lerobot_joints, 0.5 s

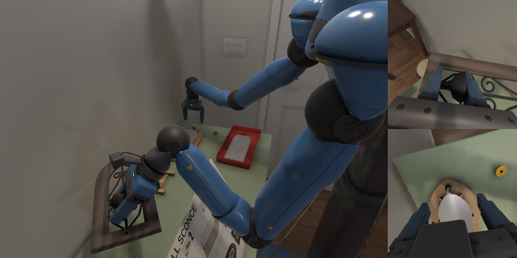R joints 34 39 57 0 -96 64, 561 -530 95, 0 -1 -100, -99 13 0, 94. L joints 0 11 136 -26 -106 -164, 520 316 314, 57 41 -71, 55 -83 -4, 39. Torso joints 735. Base. Camera 227 621 766, 24 -82 -53, -97 -26 -4
{"right_j1.pos": 33.6, "right_j2.pos": 39.0, "right_j3.pos": 56.7, "right_j4.pos": -0.1, "right_j5.pos": -95.7, "right_j6.pos": 64.0, "right_grip.pos": 100, "left_j1.pos": 0.1, "left_j2.pos": 10.9, "left_j3.pos": 135.5, "left_j4.pos": -25.7, "left_j5.pos": -105.8, "left_j6.pos": -164.2, "left_grip.pos": 42, "t1.pos": 735.1, "forward.pos": 0.0, "left.pos": 0.0, "turn_left.pos": 0.0}

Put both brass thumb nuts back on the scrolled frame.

{"right_j1.pos": 33.7, "right_j2.pos": 38.8, "right_j3.pos": 57.3, "right_j4.pos": 0.0, "right_j5.pos": -95.9, "right_j6.pos": 63.9, "right_grip.pos": 100, "left_j1.pos": 0.4, "left_j2.pos": 10.8, "left_j3.pos": 135.9, "left_j4.pos": -25.2, "left_j5.pos": -105.8, "left_j6.pos": -164.0, "left_grip.pos": 32, "t1.pos": 735.2, "forward.pos": -8.6, "left.pos": -105.3, "turn_left.pos": -4.9}
